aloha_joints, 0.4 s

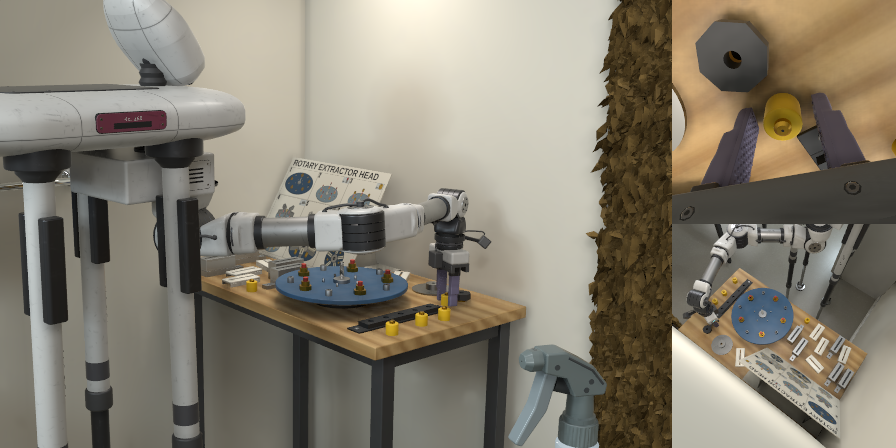R joints 61 94 -91 76 -85 90 -142, 799 -243 17, -1 0 -100, -40 -92 0, 43. Torso joints 591. Base. Camera -824 -1472 595, 70 69 -20, 70 -71 1
[1.073, 1.647, -1.592, 1.324, -1.489, 1.576, -2.477, 0.39, 0.591, 0.000, 0.000, 0.000]

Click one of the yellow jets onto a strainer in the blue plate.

[1.072, 1.648, -1.591, 1.322, -1.489, 1.575, -2.478, 0.03, 0.591, 0.000, 0.000, 0.000]
